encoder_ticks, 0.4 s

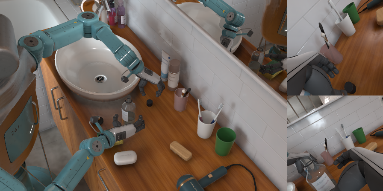R joints 77 17 -83 97 20 -23 125, 526 168 101, -17 94 -31, 98 18 0, 78, tips 15 0 125, 21 93 125, 4 93 125. L joints 88 69 -75 113 52 -73 62, 568 357 67, 0 0 -100, -97 -26 0, 43, tips 15 -18 124, 21 -76 126, 4 -76 125. Torso joints 183. Camera 820 -740 1190, -18 68 -71, 96 27 2
2921,2247,1107,3154,2276,1792,3465,78,15,0,125,21,93,125,4,93,125,3044,2832,1200,3328,2641,1217,2755,43,15,-18,124,21,-76,126,4,-76,125,183

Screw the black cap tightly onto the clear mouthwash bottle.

2886,2140,1123,3080,2232,1763,3459,71,15,4,125,21,88,125,4,88,125,3003,2830,1187,3323,2606,1255,2776,44,15,-17,124,21,-75,126,4,-75,125,183
